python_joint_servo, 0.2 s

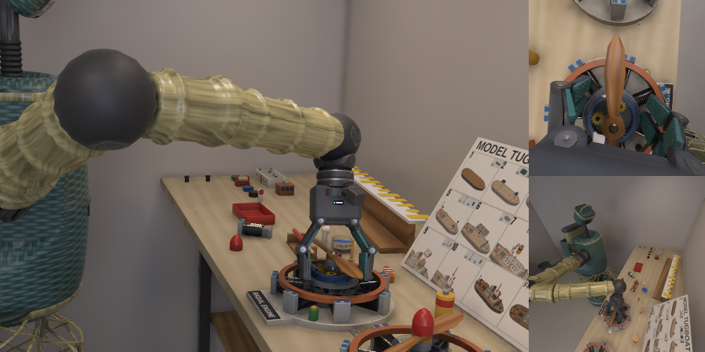R joints 141 61 39 116 -84 -93 -39, 622 -452 64, -4 -33 -94, -99 13 0, 89. Torso joints 393. Camera 287 -1454 457, 20 96 -21, 98 -20 4
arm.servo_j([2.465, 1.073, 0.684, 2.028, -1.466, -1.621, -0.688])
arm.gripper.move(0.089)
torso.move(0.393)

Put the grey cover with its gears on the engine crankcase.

arm.servo_j([2.462, 1.076, 0.680, 2.032, -1.471, -1.615, -0.685])
arm.gripper.move(0.081)
